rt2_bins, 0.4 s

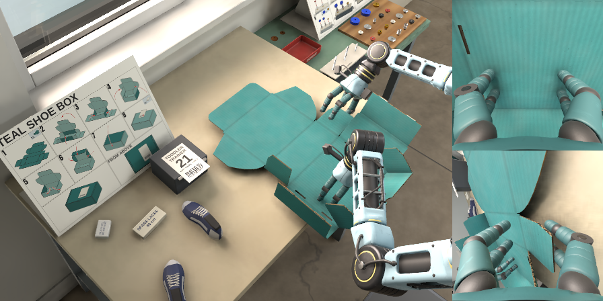R 593 -163 821, 12 70 -70, -12 -69 -71, 52, tips 18 -34 131, 19 34 131, -19 34 131, -19 -34 131. L 427 33 796, 12 0 -99, 0 -100 0, 97, tips 18 54 131, 19 -58 131, -19 -57 131, -19 59 131. Base. Camera 176 762 1866, 42 -45 -79, -73 -69 1

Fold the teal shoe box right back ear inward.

0 126 137 142 124 129 131 136 128 128 128 128 128 128 128 128 127 128 128 128 128 128 128 128 144 129 90 128 126 128 128 132 128 128 132 127 128 123 128 128 128 128
